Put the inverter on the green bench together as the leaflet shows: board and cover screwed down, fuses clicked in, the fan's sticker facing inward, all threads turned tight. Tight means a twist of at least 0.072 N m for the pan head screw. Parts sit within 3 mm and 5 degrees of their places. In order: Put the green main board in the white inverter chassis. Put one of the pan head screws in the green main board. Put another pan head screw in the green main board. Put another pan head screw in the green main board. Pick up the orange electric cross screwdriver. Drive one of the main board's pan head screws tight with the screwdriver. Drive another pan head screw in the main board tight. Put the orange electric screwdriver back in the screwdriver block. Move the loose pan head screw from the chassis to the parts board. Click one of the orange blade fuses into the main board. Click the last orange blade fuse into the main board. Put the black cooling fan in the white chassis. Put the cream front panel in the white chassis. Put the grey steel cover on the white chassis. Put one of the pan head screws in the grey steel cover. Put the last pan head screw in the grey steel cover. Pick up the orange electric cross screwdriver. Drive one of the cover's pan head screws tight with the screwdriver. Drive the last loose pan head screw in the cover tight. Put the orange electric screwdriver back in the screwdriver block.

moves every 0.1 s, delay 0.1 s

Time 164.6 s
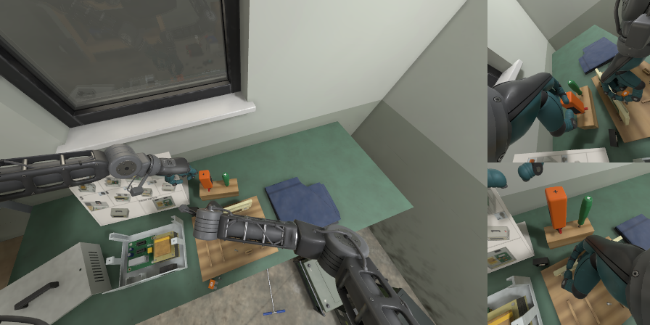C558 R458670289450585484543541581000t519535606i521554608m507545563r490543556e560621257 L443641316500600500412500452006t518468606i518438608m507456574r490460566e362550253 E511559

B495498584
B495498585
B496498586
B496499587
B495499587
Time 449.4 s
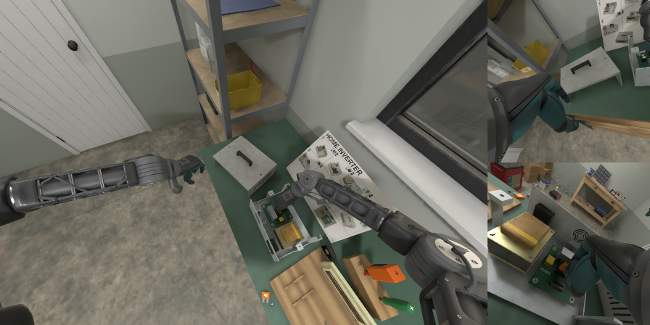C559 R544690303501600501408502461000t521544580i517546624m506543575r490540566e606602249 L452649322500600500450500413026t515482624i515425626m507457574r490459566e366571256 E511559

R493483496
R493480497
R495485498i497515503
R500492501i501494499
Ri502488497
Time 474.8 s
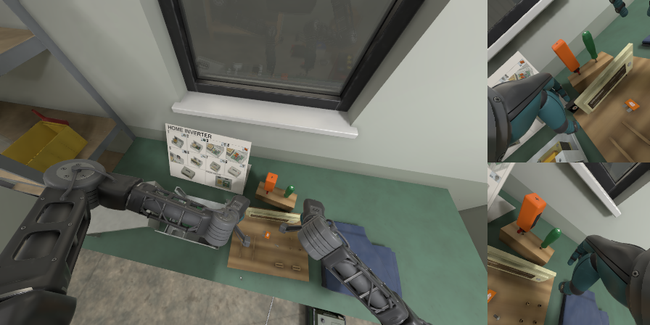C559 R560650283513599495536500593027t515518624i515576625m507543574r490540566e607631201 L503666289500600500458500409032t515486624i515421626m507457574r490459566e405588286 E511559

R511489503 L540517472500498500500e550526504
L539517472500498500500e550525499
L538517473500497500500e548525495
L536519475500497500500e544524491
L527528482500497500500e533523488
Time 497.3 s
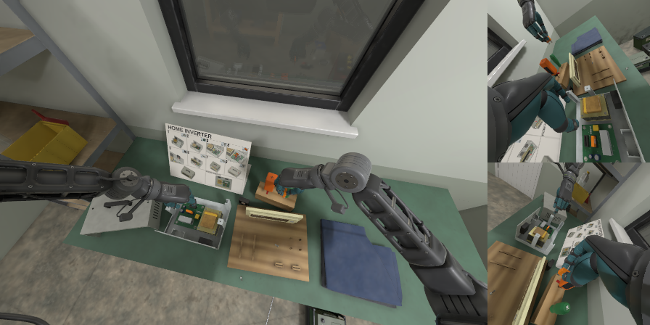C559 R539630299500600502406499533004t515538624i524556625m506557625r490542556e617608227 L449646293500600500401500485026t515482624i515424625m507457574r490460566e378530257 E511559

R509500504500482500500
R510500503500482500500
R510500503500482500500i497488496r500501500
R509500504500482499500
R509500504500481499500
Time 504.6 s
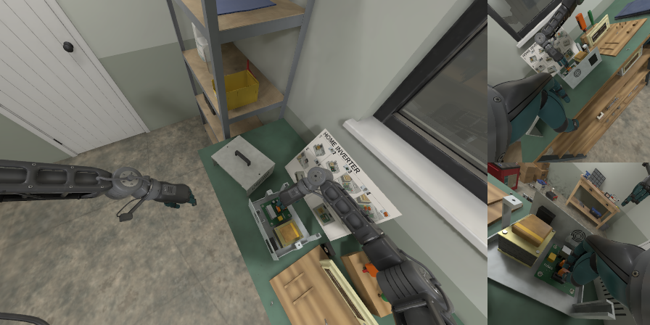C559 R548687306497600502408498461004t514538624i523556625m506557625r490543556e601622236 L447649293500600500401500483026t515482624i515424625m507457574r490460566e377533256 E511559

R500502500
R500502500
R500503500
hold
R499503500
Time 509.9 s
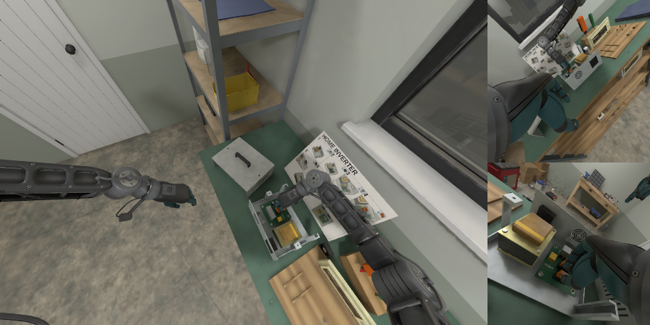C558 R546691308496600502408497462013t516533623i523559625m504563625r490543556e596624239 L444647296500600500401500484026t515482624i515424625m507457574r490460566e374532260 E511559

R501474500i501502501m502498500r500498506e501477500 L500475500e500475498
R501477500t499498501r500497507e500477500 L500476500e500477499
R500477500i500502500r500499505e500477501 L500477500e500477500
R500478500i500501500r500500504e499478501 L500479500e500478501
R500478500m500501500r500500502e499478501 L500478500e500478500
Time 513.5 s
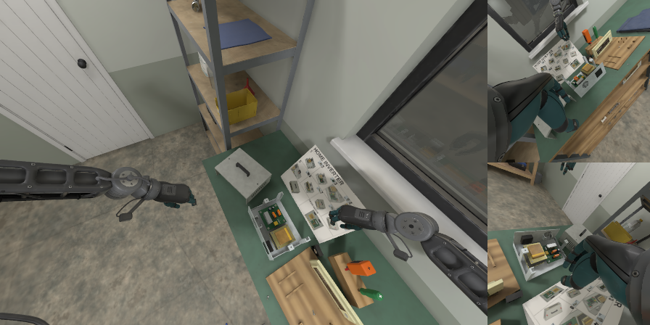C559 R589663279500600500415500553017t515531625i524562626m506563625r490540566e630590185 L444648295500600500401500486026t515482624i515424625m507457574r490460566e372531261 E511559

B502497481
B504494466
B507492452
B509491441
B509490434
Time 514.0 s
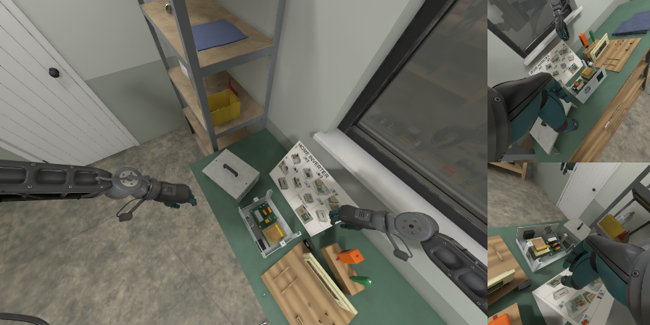C558 R597665282500600500416500554017t515531625i524562626m506563625r490540566e637592191 L452650299500600500401500487026t515482624i515424625m507457574r490460566e379534262 E511559

B510489428
B512489425
B513490425
B513492429
B511493435
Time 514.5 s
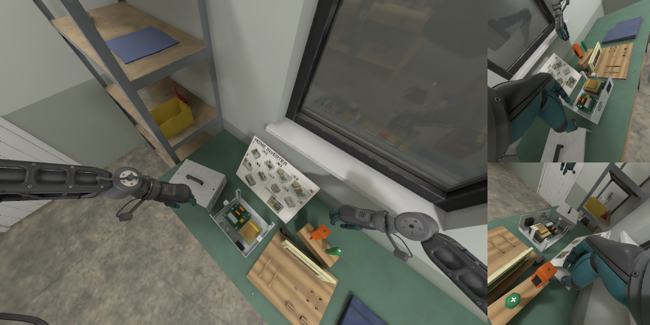C559 R593662278500600501416500554017t515531625i524562626m506563625r490540566e632589187 L448647296500600500401500487026t515482624i515424625m507457574r490460566e374531259 E511559

B510494444
B508496455
B506497468
B503499482
hold
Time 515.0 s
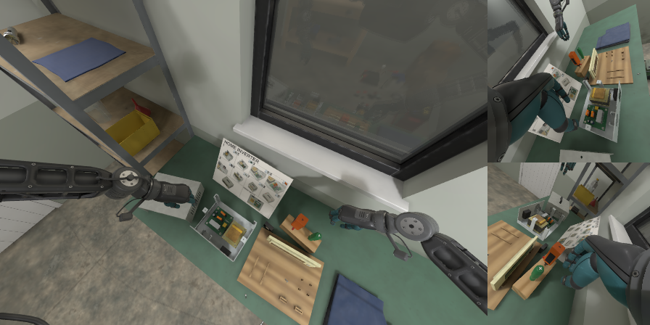C559 R592664279500600500415500553017t515531625i524562626m506563625r490540566e633592186 L447649295500600500401500486026t515482624i515424625m507457574r490460566e375533259 E511559

hold
hold
hold
hold
hold
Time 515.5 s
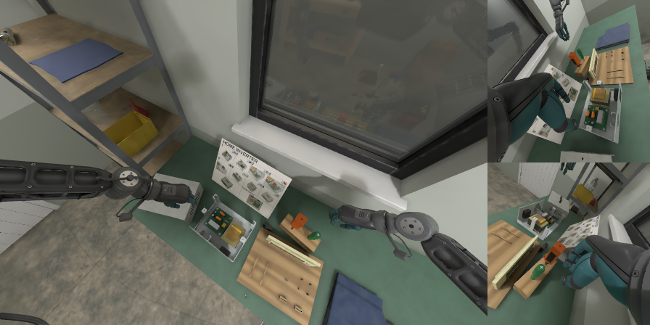C559 R591664280500600500415500552017t515531625i524562626m506563625r490540566e633592186 L446649294500600500401500485026t515482624i515424625m507457574r490460566e375533259 E511559

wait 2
L499499501
L497499502501501498500
L495498503501501497500
L494498504502501496500e491505492
L493497505503502496500e491505491
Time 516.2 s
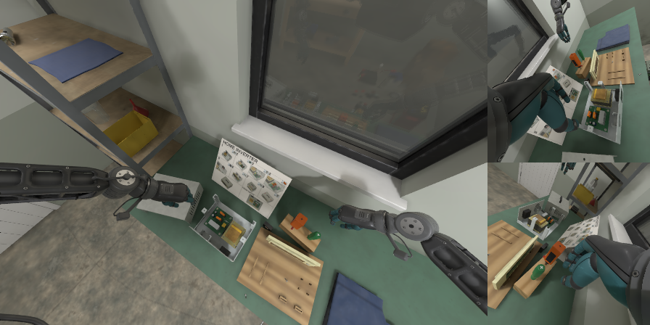C559 R591664280500600500415500552017t515531625i524562626m506563625r490540566e633592186 L444648295503600501401503486026t515482624i515424625m507457574r490460566e372535257 E511559

L493496506503502494500e488509488
L493495507504502492500e486512486
L493495509505501491500e484516484
L494494511506500489500e482520482
L495494515508499487500e481525481
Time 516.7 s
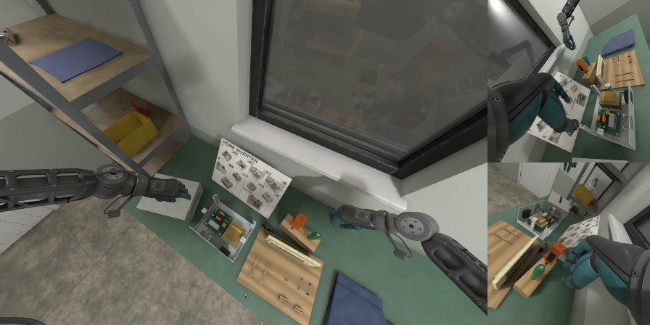C559 R591664280500600500415500552017t515531625i524562626m506563625r490540566e633592186 L441646300517598509402518490026t515482624i515424625m507457574r490460566e366540250 E511559

L495494520510496485500e481530481
L495495526511491484500e483535482
L494499532510485485500e485540483
L493505537507479487500
L492513540502475489500
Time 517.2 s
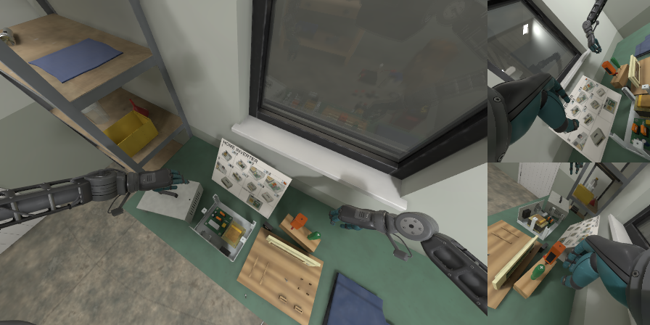C559 R591664280500600500415500552017t515531625i524562626m506563625r490540566e633592186 L439643314538587530413545480026t515482624i515424625m507457574r490460566e356557241 E511559

L492524540496472492500
L496535535490472496500e502553500
L506543526486477499500e508553507
L519546517485484502500e514552514
L530546509486492505500e519550518
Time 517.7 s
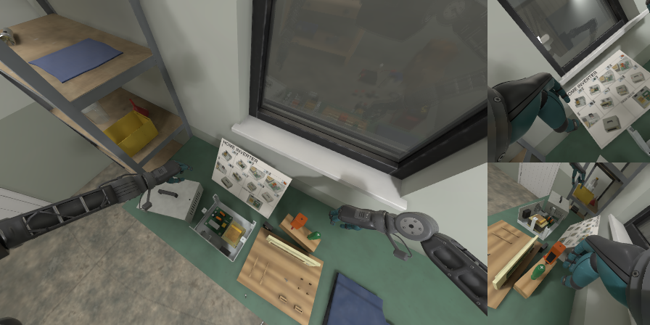C559 R591664280500600500415500552017t515531625i524562626m506563625r490540566e633592186 L437660331531589534436546438026t515482624i515424625m507457574r490460566e356583239 E511559

L541544500487501508500e524548520
L550538493490508510500e528545521
L556532488493514511500e532541523
L560526484495519511500e535536524
L562519481496523510500e538531525
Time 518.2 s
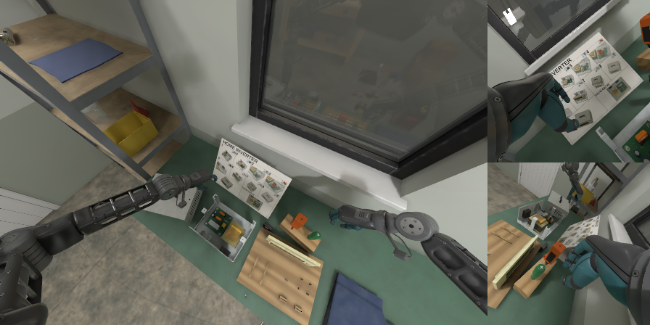C559 R591664280500600500415500552017t515531625i524562626m506563625r490540566e633592186 L462681328518597514424523439026t515482624i515424625m507457574r490460566e369608250 E511559

L563512477497526509500e540526525
L562506473498528508500e541522525
L560501471499529507500e542518524
L557497470500529506500e543514522
L553493470501530504500e542509520
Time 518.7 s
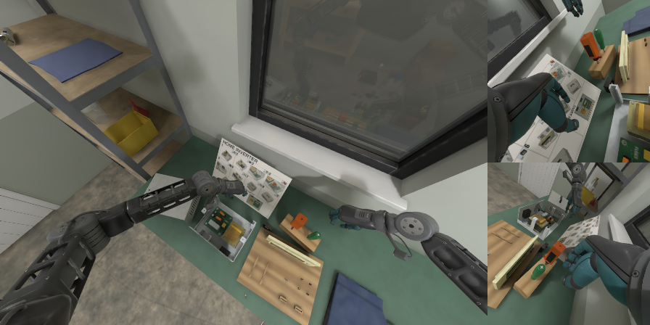C559 R591664280500600500415500552017t515531625i524562626m506563625r490540566e633592186 L495686314507600503402508482026t515482624i515424625m507457574r490460566e390621263 E511559

L548491470501529503500e540506519
L542489470501528503500e538504517
L538488471502527502500
L533488474502525501500
L527488476501522501500
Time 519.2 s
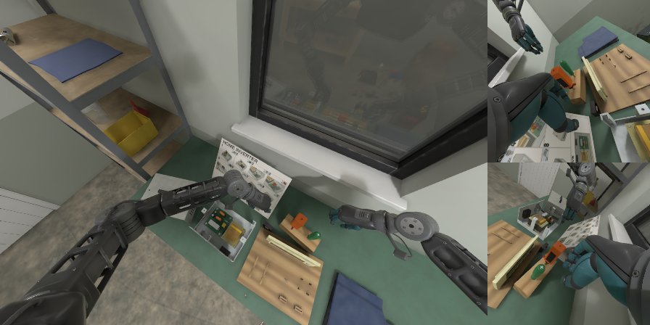C559 R591664280500600500415500552017t515531625i524562626m506563625r490540566e633592186 L518681298503600504406502534026t515482624i515424625m507457574r490460566e411624272 E511559

L522488479501520500500
L518490482501517500500
L514492485501514500500
L511494488501511500500
L507495492501507500500
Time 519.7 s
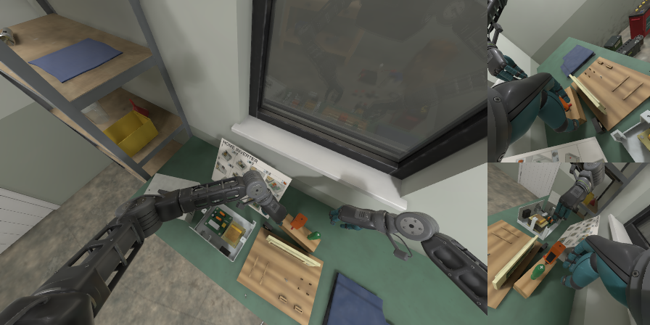C559 R591664280500600500415500552017t515531625i524562626m506563625r490540566e633592186 L529675288504600505422500562026t515482624i515424625m507457574r490460566e424623277 E511559

L504497496500504500500
hold
hold
hold
L500511501t500508500i500492500
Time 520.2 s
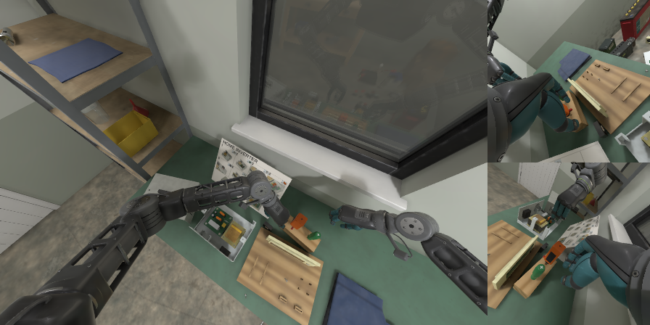C559 R591664280500600500415500552017t515531625i524562626m506563625r490540566e633592186 L530674286505600505425500567026t515482624i515424625m507457574r490460566e427623278 E511559

L500524501t500513500i500487500
L501536500
L501543501
L501548501501499500500
L501549502
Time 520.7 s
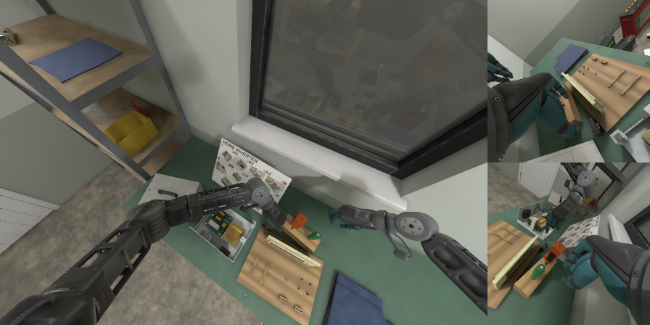C559 R591664280500600500415500552017t515531625i524562626m506563625r490540566e633592186 L531691287504600505425500566045t515494624i515412625m507457574r490460566e430627274 E511559

L501548502
L501546502
L500539501
L500529501
L500515501
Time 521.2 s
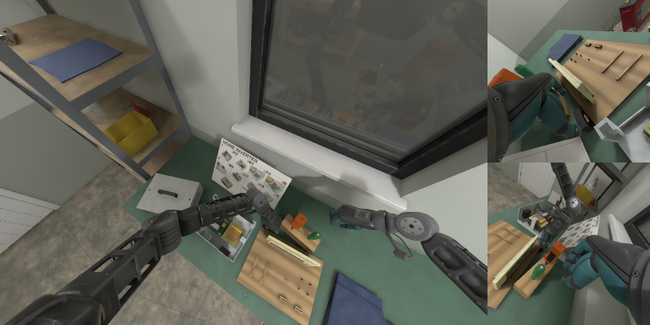C559 R591664280500600500415500552017t515531625i524562626m506563625r490540566e633592186 L531715288504600505425500566045t515495624i515412625m507457574r490460566e438633267 E511559

hold
hold
L500500500
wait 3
L499506501500498500500
L498513503500497500500
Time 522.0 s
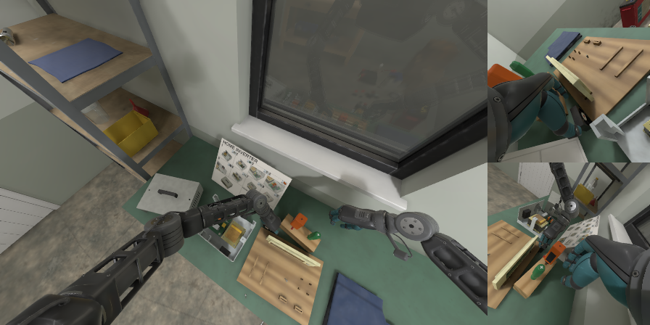C559 R591664280500600500415500552017t515531625i524562626m506563625r490540566e633592186 L531717288504600506425499566045t515495624i515412625m507457574r490460566e440633266 E511559

L498515502
L499514501
L500513500
L500513500
L500508500
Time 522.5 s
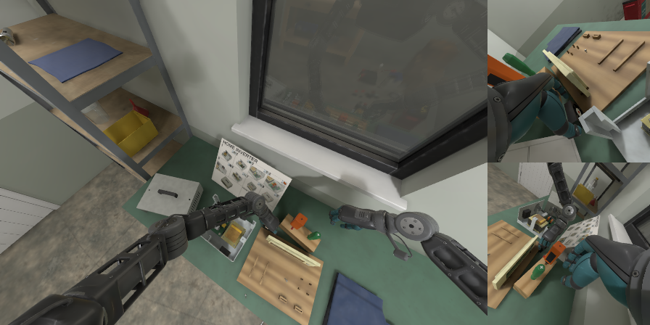C559 R591664280500600500415500552017t515531625i524562626m506563625r490540566e633592186 L530724289504600506423500564045t515495624i515412625m507457574r490460566e444635264 E511559

hold
hold
Lt500493500i500505500
hold
Lt500494500i500505500
Lt500496500i500505500
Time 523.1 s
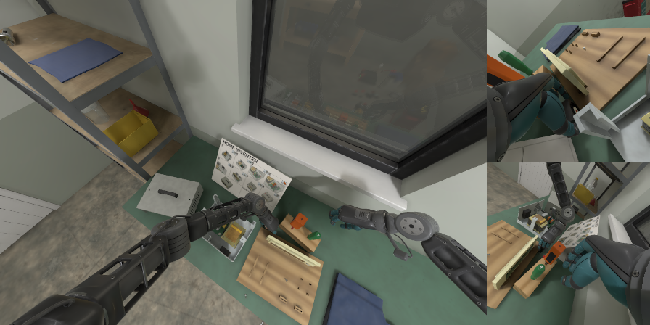C559 R591664280500600500415500552017t515531625i524562626m506563625r490540566e633592186 L530726289504600506423500564039t515490624i515415625m507457574r490460566e445635263 E511559

Lt500496500i500505500
Li500505500
Lt500497500i500505500
Lt500496500i500505500
Lt500499500i500502500
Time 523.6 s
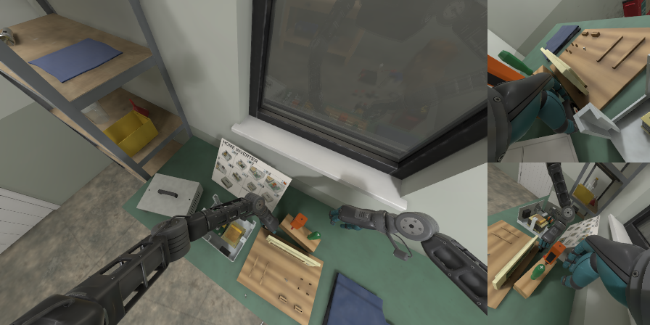C559 R591664280500600500415500552017t515531625i524562626m506563625r490540566e633592186 L530726289504600506423499564030t515485624i515423625m507457574r490460566e445635263 E511559

Lt501492499i501508499m500500498r500500499
Lt501485498i501514498m500500497r500500497
Lt501483497i501516497m500500497
Lt501482497i501518497m500500497r500500497
Lt501482497m500500497r500500497
Lm500500497
Lm500500497r500500497
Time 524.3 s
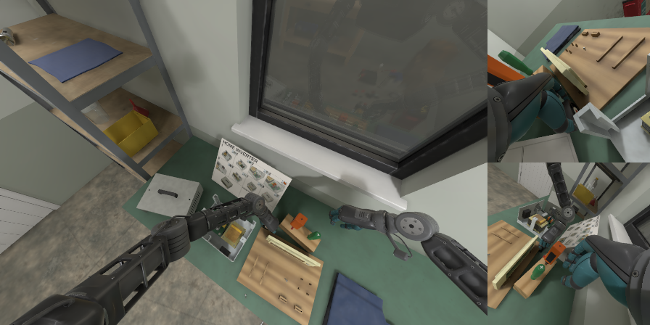C559 R591664280500600500415500552017t515531625i524562626m506563625r490540566e633592186 L530726289504600506423499564028t515483624i515424625m507456569r490460561e445635263 E511559

hold
L500499500m500500497r500499497
L500495500
L500488500
L500476500m500499498r500499499e483495509
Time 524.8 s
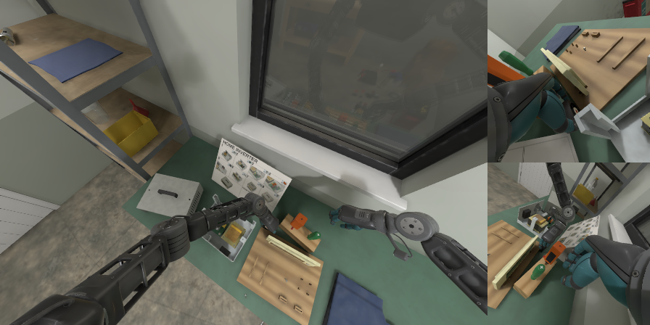C559 R591664280500600500415500552017t515531625i524562626m506563625r490540566e633592186 L530725289504600506423499564028t515483624i515424625m507456565r490459557e445635264 E511559

L500465500e478492513
L499455500
L499449500499499500500
L495452500499498500500
L490460501500496500500
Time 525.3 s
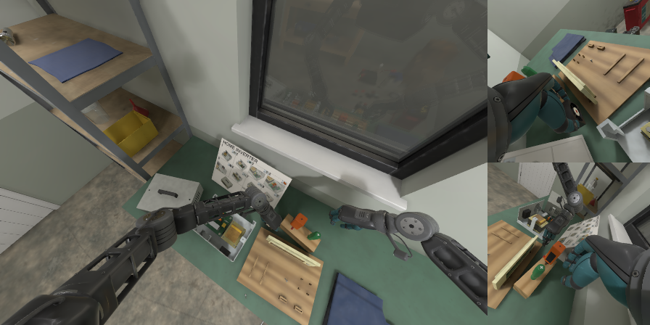C559 R591664280500600500415500552017t515531625i524562626m506563625r490540566e633592186 L530706289504600506423499563029t515483624i514424625m507455563r490458556e434631270 E511559

L489474501500490500500
L491485501499484500500
L491491501499481500500
L490492502500480500500t500482497i503518496r500499499
L488493502500480500500
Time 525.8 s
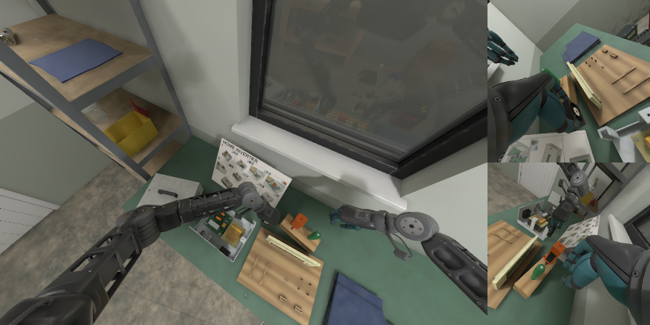C559 R591664280500600500415500552017t515531625i524562626m506563625r490540566e633592186 L525692289503600506411500545029t515483624i514424625m507455563r490458556e421629270 E511559

L488493501500481499500
L487494501500481500500
L487494502500481500500
L486494502500480500500
L486495502500480500500
